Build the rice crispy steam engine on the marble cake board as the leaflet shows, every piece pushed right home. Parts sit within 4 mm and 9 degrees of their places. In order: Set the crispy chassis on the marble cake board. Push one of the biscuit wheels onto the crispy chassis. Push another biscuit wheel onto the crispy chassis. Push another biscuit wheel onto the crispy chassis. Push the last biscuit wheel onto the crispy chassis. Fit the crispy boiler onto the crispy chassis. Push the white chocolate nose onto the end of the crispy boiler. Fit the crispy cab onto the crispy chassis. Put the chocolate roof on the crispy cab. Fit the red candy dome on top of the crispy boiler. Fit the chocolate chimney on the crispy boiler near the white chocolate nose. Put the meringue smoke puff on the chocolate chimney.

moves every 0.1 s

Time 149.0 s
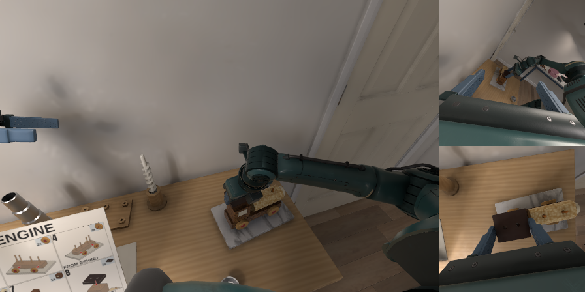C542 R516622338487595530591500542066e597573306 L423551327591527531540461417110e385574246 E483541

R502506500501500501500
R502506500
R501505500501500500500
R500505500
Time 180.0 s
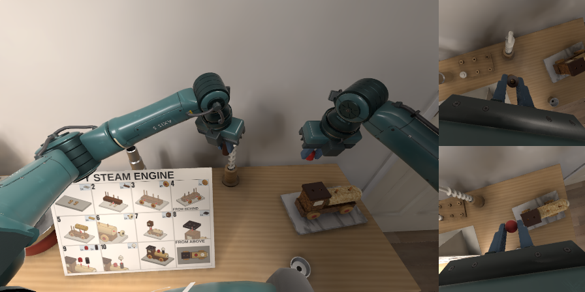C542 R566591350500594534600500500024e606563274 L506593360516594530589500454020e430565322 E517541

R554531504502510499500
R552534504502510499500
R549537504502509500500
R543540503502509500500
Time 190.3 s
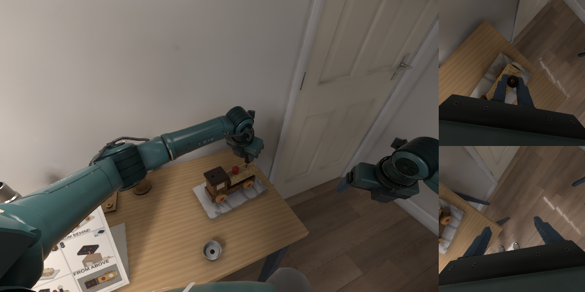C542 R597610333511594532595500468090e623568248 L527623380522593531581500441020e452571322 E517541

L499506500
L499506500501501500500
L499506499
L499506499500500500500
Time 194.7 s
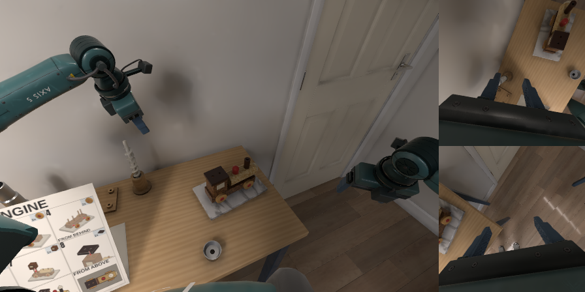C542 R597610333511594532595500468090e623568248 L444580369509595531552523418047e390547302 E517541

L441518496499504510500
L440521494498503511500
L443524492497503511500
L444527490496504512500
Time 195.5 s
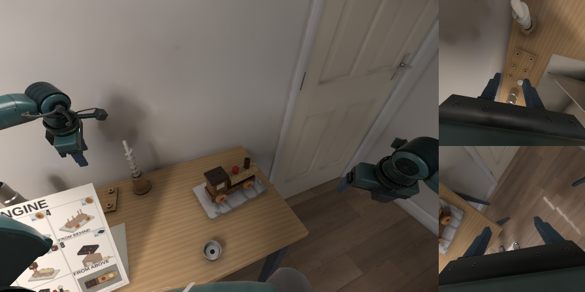C542 R597610333511594532595500468090e623568248 L398603359480597517535523409047e378539283 E517541

L461540475486501510500
L465543473485501509500
L472542476486501507500
L479540481488501506500
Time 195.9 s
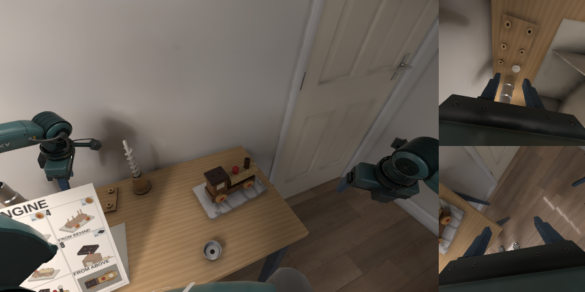C542 R597610333511594532595500468090e623568248 L384621348469595497532508406047e378541283 E517541

L485537486491501505500
L489535489494502504500
L492530493496501502500
L493526494497501502500
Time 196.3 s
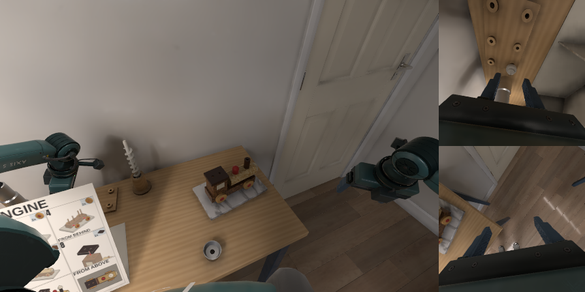C542 R597610333511594532595500468090e623568248 L380635344465593489530501405047e380548287 E517541

L495519497
L496513498
L497507499500500500500
L498504500
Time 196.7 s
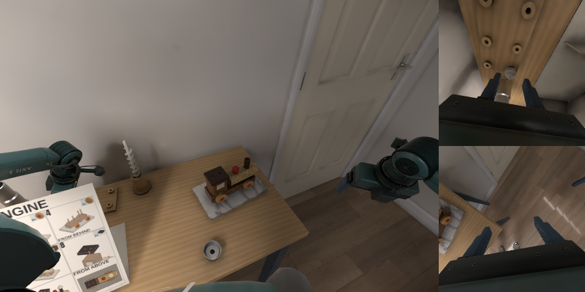C542 R597610333511594532595500468090e623568248 L378640343464592489530500404047e381550288 E517541

hold
hold
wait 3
L496508499
L491517498
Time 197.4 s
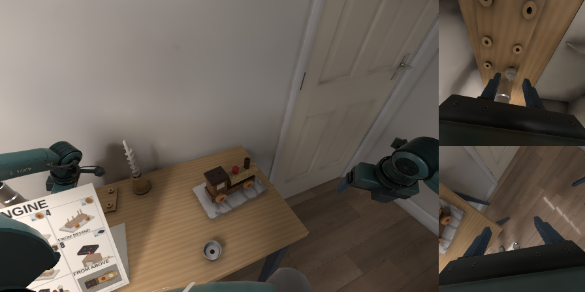C542 R596610333511594532595500468090e622568248 L377641343464592489530500405047e382551288 E517541

L489523497
L490523498
L492519498
L495514498
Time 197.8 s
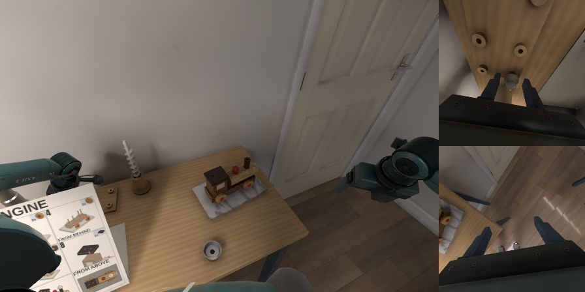C542 R596610333511594532595500468090e623568248 L373650342464592488530500405047e384555289 E517541

L497507499
hold
hold
L500500500500499500497
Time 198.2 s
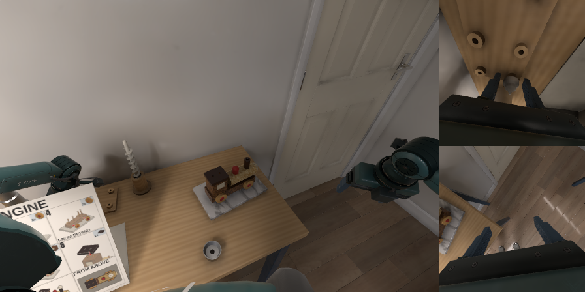C542 R597610333511594532595500468090e622568248 L373652342464592489530500405047e384556289 E517541

L500500500500499500496
hold
L500500500500500500497
hold
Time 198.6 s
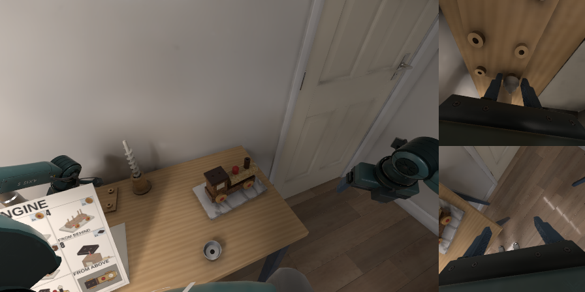C542 R597610333511594532595500468090e622568248 L373652342464592488531500405040e384556289 E517541

L500500500500500500497
hold
L500500500500500500497
hold
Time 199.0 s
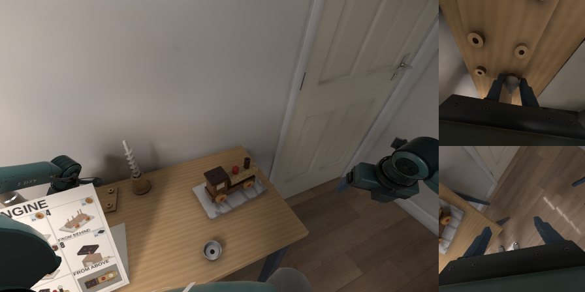C542 R597610333511594532595500468090e623568248 L373652342464592488531500405034e384556289 E517541

L500500500500500500497
hold
hold
L500500500500500500497
hold
L500500500500500500496
L500500500500500500509
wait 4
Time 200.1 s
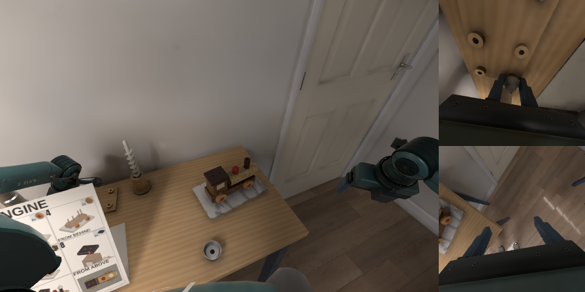C542 R597610333511594532595500468090e623568248 L373652342464592488531500405031e384556289 E517541

L500492500500501500500
L501483500
L503471501499504498500
L508463503498508497500
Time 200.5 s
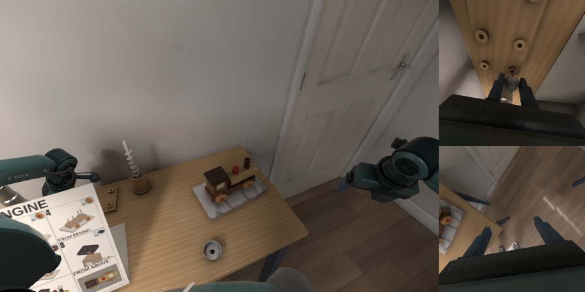C542 R597610333511594532595500468090e623568248 L373643342465593489526499403031e382552287 E517541

L516456505498513495500
L525454506497518494500
L533455509496522493500
L541459511496524493500
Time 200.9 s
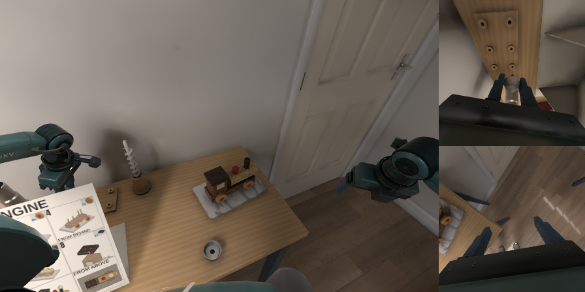C542 R597610333511594532595500468090e622568248 L385625346471595494498494400031e378543284 E517541

L547466512497525493500
L551470513498526493500
L554474514498526493500
L555478514499525493500
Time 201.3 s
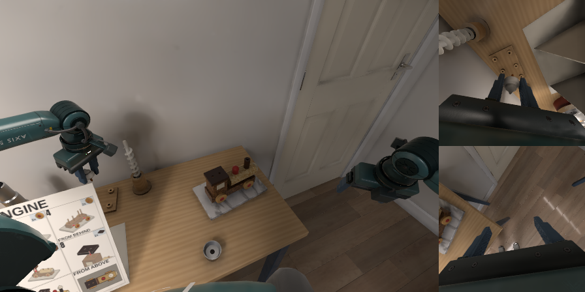C542 R597610333511594532595500468090e622568248 L407612351480598501460493408031e380544287 E517541

L557482514500525494500e512509520
L557484514500526495500e516511524
L558485515501526495500
L558488514501526495500
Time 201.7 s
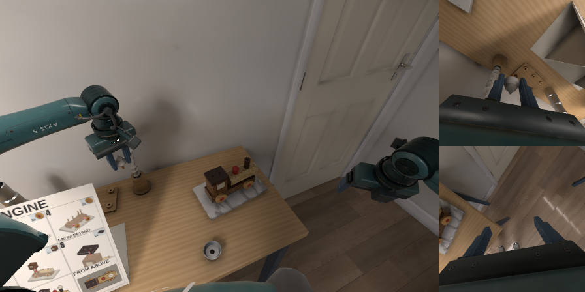C542 R596610333511594532595500468090e622568248 L431605357489599508429497430031e386549296 E517541

L559490515502526496500
L559491515503526497500
L560492515503526497500
L560494514504526497500
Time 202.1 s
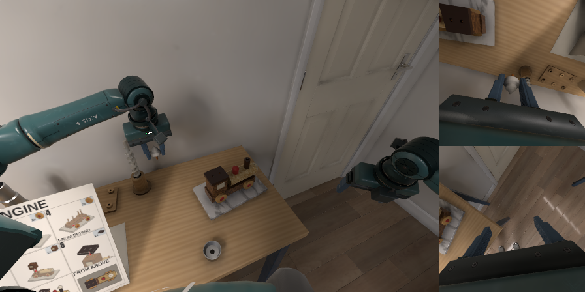C542 R596610333511594532595500468090e622568248 L457602363498599514408503462031e398555308 E517541

L560496515505526497500
L561496515505526497500
L560498515506526498500
L560500514507526499500
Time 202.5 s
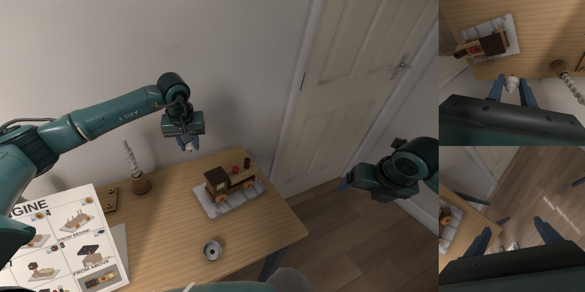C542 R596610333511594532595500468090e622568248 L482601370507598520400507500031e414558318 E517541

L559502514507525499500
L560503515507525499500
L559506515508525500500
L558510514509525500500
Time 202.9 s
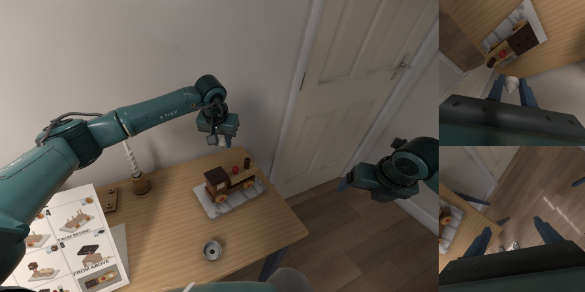C542 R597610333511594532595500468090e623568248 L508603376516595526407505537031e432559325 E517541

L552515512509522500500
L544519511507518500500
L532521508505513500500
L520521505504508500500
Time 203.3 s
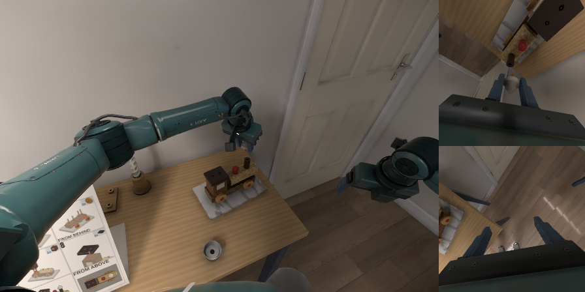C542 R596610333511594532595500468090e622568248 L525611380522593530419501559031e447560326 E517541

L509517503
L502511501
L500506500
hold
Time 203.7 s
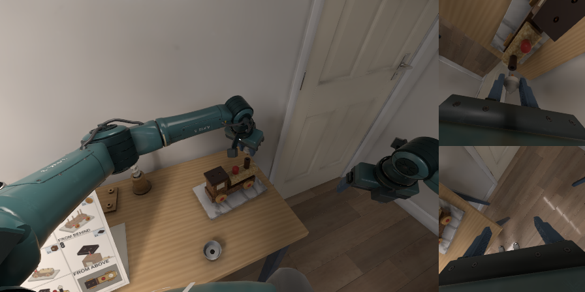C542 R596610333511594532595500468090e623568248 L526615380523593530420500560031e449562325 E517541

L500501500
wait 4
L500501500
L500504500
L500506500
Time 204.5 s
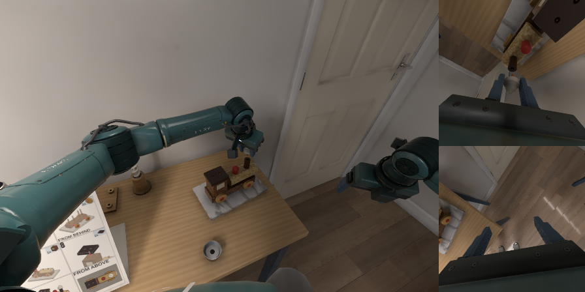C542 R597610333511594532595500468090e623568248 L526616380523593530420500560031e450563325 E517541

L500506500
L501506499
L501506499
L501506500
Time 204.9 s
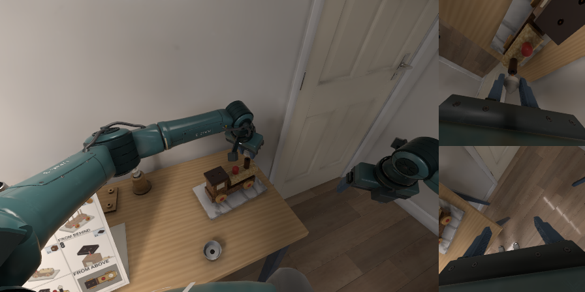C542 R597610333511594532595500468090e622568248 L526618380523593530420500560031e450564325 E517541

L500506500
L500506499
L500506499
L500506500
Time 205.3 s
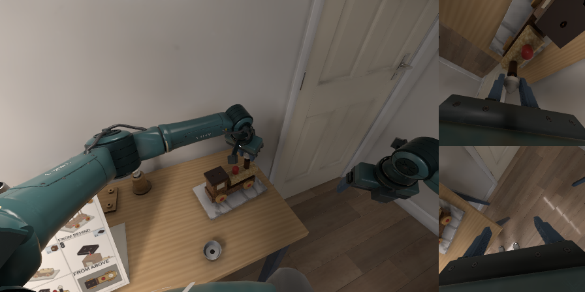C542 R597610333511594532595500468090e623568248 L526621380523593530420500560031e450565324 E517541

L500506500
L500505500
L500505500
L500506500
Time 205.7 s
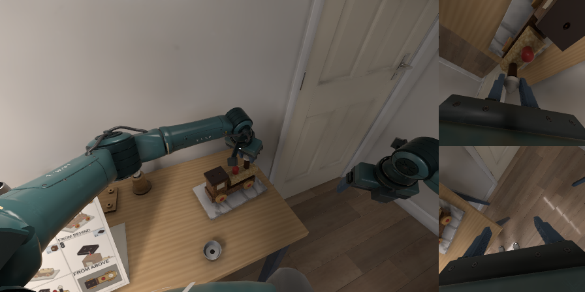C542 R597610333511594532595500468090e623568248 L526623380523593530420500560031e451566324 E517541

L500506500
L501506500
L500500500
hold
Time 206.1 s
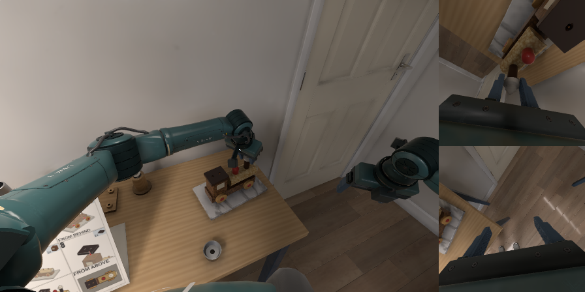C542 R597610333511594532595500468090e622568248 L526624380523593531420500560031e451566324 E517541

hold
hold
hold
hold
L500500500500500500513
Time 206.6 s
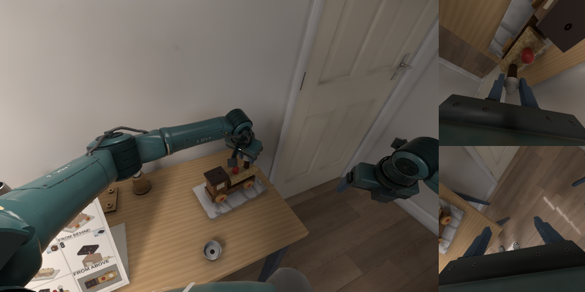C542 R596610333511594532595500468090e622568248 L526624380523593530420500560031e451566324 E517541

hold
hold
hold
L500498499
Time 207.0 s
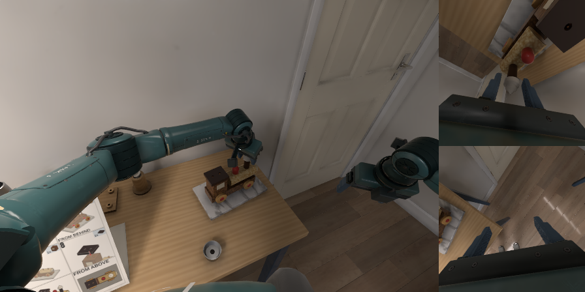C542 R597610333511594532595500468090e623568248 L526624380523593530420500560044e451566324 E517541

L498491497
L495481494
L489470492500498500500
L483461491500496500500
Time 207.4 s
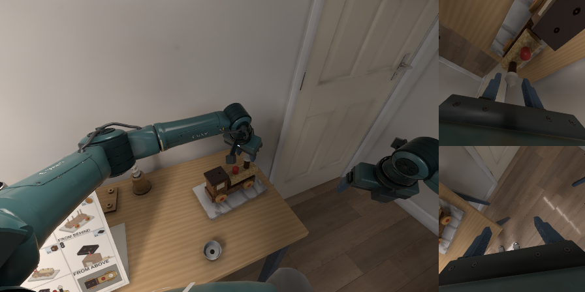C542 R596610333511594532595500468090e622568248 L524617378522592531419500559044e446563325 E517541

L473458492499493501500
L464458494498490501540
L455461497498487501540
L449467499498486500540
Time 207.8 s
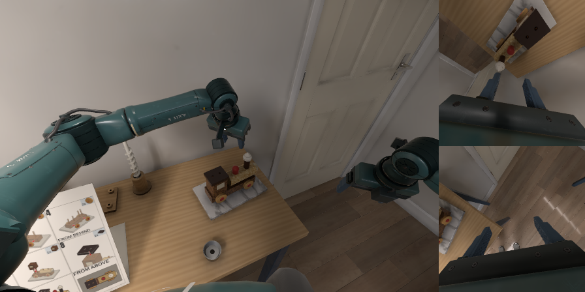C542 R597610333511594532595500468090e622568248 L510599375517593532412500547054e433556326 E517541

L445472501498486500536
L442475502498485501500
L441478502499485501500
L441481502499486501500e464494484
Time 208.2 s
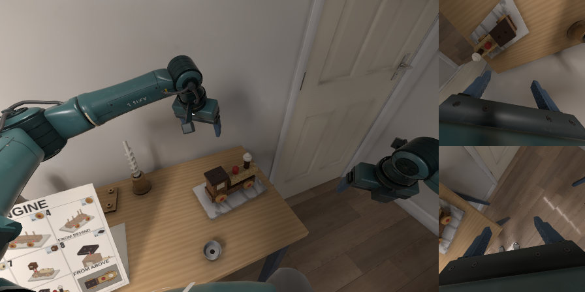C542 R597610333511594532595500468090e623568248 L486588375510594534404500528089e416551321 E517541

L441483502499486500500e465493482
L443486501499487500500
L452489500500490501500
L461492500500493501500
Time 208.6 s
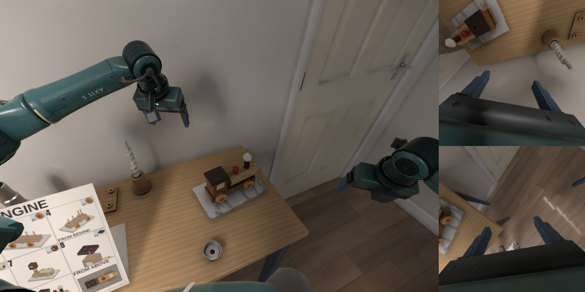C542 R597610333511594532595500468090e623568248 L463582376504594535401500510090e403547313 E517541

L479496500
L492498500500499500500
hold
hold
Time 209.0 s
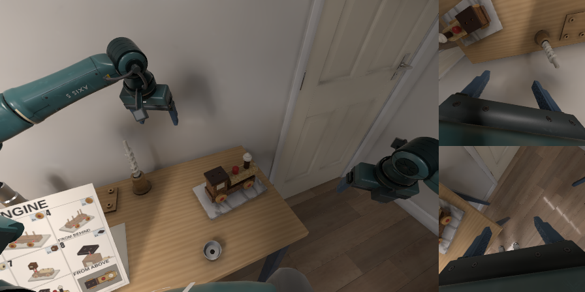C542 R597610333511594532595500468090e622568248 L457581376503594535400500507090e399546311 E517541

hold
hold
hold
hold
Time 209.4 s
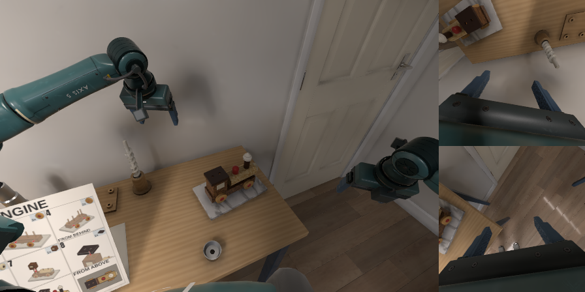C542 R597610333511594532595500468090e623568248 L457581376503594535400500507090e399547311 E517541

hold
hold
hold
hold
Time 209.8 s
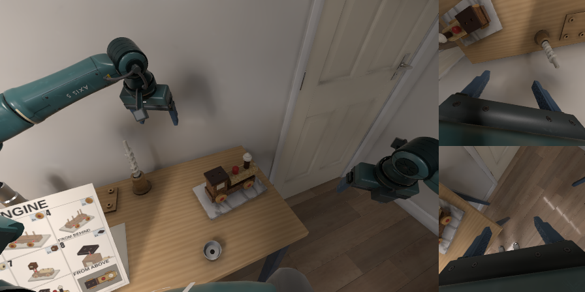C542 R597610333511594532595500468090e622568248 L457581376503594535400500507090e399547311 E517541

done
